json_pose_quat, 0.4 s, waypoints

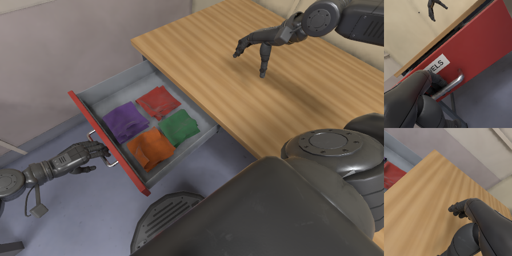R 368 -475 906, 0 0 -100, 100 7 0, 96, tips 15 -12 123, 21 106 124, 3 106 125, -12 107 122, -28 104 103. L 425 93 673, 6 -42 -91, -13 90 -42, 56, tips 15 -11 124, 21 -82 126, 4 -82 125, -13 -83 122, -28 -85 109. Base. Head -34 54. Camera 119 -42 1263, 36 -33 -87, -56 -83 8
{"right": {"position": [0.368, -0.475, 0.906], "rotation": [0.000, 0.683, 0.730, 0.000], "gripper": 0.096, "thumb": [0.015, -0.012, 0.123], "index": [0.021, 0.106, 0.124], "middle": [0.003, 0.106, 0.125], "ring": [-0.012, 0.107, 0.122], "little": [-0.028, 0.104, 0.103]}, "left": {"position": [0.425, 0.093, 0.673], "rotation": [0.016, -0.069, 0.974, -0.214], "gripper": 0.056, "thumb": [0.015, -0.011, 0.124], "index": [0.021, -0.082, 0.126], "middle": [0.004, -0.082, 0.125], "ring": [-0.013, -0.083, 0.122], "little": [-0.028, -0.085, 0.109]}, "base": [0.000, 0.000, 0.000], "head": [-0.600, 0.950]}

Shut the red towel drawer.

{"right": {"position": [0.367, -0.476, 0.906], "middle": [0.004, 0.106, 0.125], "ring": [-0.012, 0.106, 0.122]}, "left": {"position": [0.425, 0.090, 0.673], "rotation": [0.016, -0.068, 0.974, -0.215], "ring": [-0.013, -0.082, 0.122]}}
